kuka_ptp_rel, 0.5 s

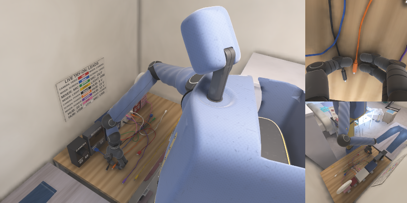R joints 57 53 -98 111 -61 -30 -31, 527 -294 1, 1 2 -100, -99 13 -1, 17, tips 0 -21 157, 15 19 158, -15 19 159. Torso joints 915. Base. Camera 96 514 1234, 19 -76 -61, -96 -28 4

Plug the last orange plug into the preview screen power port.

PTP_REL {A1 0.07, A2 0.02, A3 0.03, A4 0.07, A5 -0.11, A6 0.04, A7 0.09}
GRIP(11.5)
SET_thumb({thumb_x 0.0, thumb_y 7.3, thumb_z -0.5})
SET_index({index_x 0.0, index_y -6.9, index_z -0.4})
SET_middle({middle_x 0.0, middle_y -5.5, middle_z -0.5})
